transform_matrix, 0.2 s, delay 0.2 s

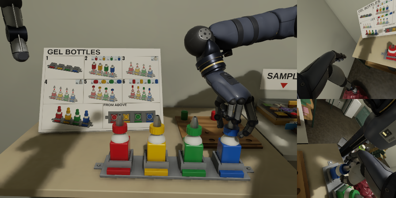R 379 -190 120, 0 0 -100, -99 14 0, 43, tips 15 18 124, 23 76 125, 7 76 125, -10 40 66, -22 40 59. L 523 227 323, 0 0 -100, -100 0 0, 96, tips 15 12 123, 21 -106 124, 4 -106 125, -13 -107 122, -28 -104 102. Base. Camera 201 323 351, 62 -72 -31, -75 -66 2
right matrix: -0.144 -0.990 -0.004 0.379 -0.990 0.144 0.004 -0.190 -0.003 0.005 -1.000 0.120; gripper: 0.043; thumb: 0.015 0.018 0.124; index: 0.023 0.076 0.125; middle: 0.007 0.076 0.125; ring: -0.010 0.040 0.066; little: -0.022 0.040 0.059
left matrix: 0.000 -1.000 0.000 0.523 -1.000 0.000 0.000 0.227 0.000 0.000 -1.000 0.323; gripper: 0.096; thumb: 0.015 0.012 0.123; index: 0.021 -0.106 0.124; middle: 0.004 -0.106 0.125; ring: -0.013 -0.107 0.122; little: -0.028 -0.104 0.102
base: 0.000 0.000 0.000

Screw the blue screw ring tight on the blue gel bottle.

right matrix: -0.138 -0.990 -0.004 0.379 -0.990 0.138 0.003 -0.190 -0.002 0.004 -1.000 0.119; gripper: 0.032; thumb: 0.015 0.023 0.124; index: 0.023 0.070 0.125; middle: 0.007 0.070 0.125; little: -0.021 0.039 0.059
